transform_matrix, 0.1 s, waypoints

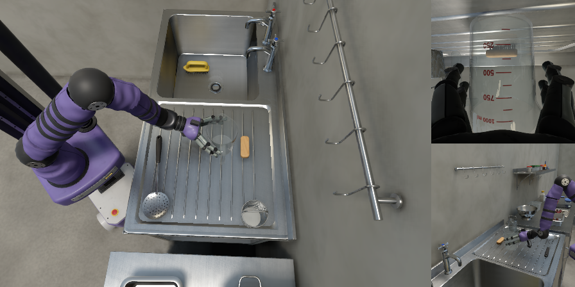R 367 512 81, 73 58 -38, -62 78 0, 126, tips 18 -74 147, 18 74 147, -18 74 147, -18 -74 147. Camera 670 209 965, -30 28 -91, 68 73 0
matrix: -0.291 -0.623 0.726 0.367 -0.237 0.782 0.577 0.512 -0.927 -0.005 -0.375 0.081; gripper: 0.126; thumb: 0.018 -0.074 0.147; index: 0.018 0.074 0.147; middle: -0.018 0.074 0.147; ring: -0.018 -0.074 0.147

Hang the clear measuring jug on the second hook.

matrix: -0.295 -0.624 0.724 0.367 -0.238 0.782 0.577 0.512 -0.925 -0.002 -0.379 0.082; gripper: 0.121; thumb: 0.018 -0.068 0.147; index: 0.018 0.069 0.147; middle: -0.018 0.068 0.147; ring: -0.018 -0.069 0.147
